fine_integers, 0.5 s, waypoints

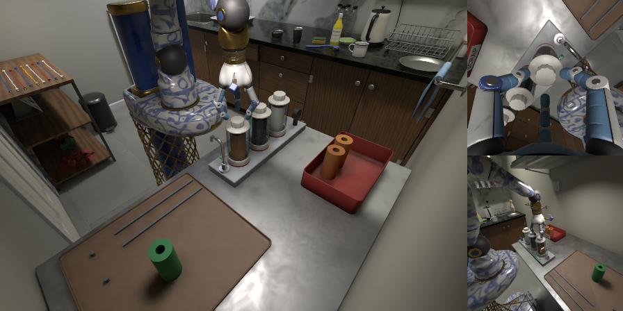R 413 -31 229, 1 0 -100, -98 -18 -1, 55, tips 0 -36 147, 31 18 146, -30 18 147. Base. Camera 818 -453 582, -53 52 -67, 73 69 -4
41300,-3118,22918,-24054,20088,-38,5505,0,-3592,14674,3086,1773,14646,-3034,1759,14669,0,0,0

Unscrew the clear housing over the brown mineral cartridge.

41162,-3013,19691,-23079,21223,-19,5577,0,-3625,14667,3096,1791,14645,-3050,1755,14663,16,7,1
